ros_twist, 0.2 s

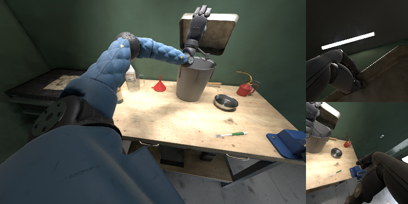R 362 53 548, 0 0 -100, 100 0 0, 96, tips 17 -13 122, 29 106 124, 6 107 125, -18 107 121. L 675 429 511, 84 32 44, 41 16 -90, 0, tips 19 -30 124, 23 -43 113, 6 -45 115, -13 -47 115. Camera 97 70 511, 45 61 -65, 81 -59 0

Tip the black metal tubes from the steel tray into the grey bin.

right_twist: {linear: {x: 0.000, y: 0.000, z: 0.000}, angular: {x: 0.00, y: 0.00, z: 0.00}}
right_gripper: {position: 0.096}
right_thumb: {thumb_x: 0.000, thumb_y: 0.000, thumb_z: 0.000}
right_index: {index_x: 0.000, index_y: 0.000, index_z: 0.000}
right_middle: {middle_x: 0.000, middle_y: 0.000, middle_z: 0.000}
right_ring: {ring_x: 0.000, ring_y: 0.000, ring_z: 0.000}
left_twist: {linear: {x: -0.057, y: -0.023, z: -0.010}, angular: {x: 0.16, y: -0.37, z: -0.02}}
left_gripper: {position: 0.000}
left_thumb: {thumb_x: -0.017, thumb_y: 0.083, thumb_z: 0.034}
left_index: {index_x: 0.000, index_y: 0.000, index_z: 0.000}
left_middle: {middle_x: 0.000, middle_y: -0.003, middle_z: -0.006}
left_ring: {ring_x: 0.000, ring_y: 0.000, ring_z: 0.000}
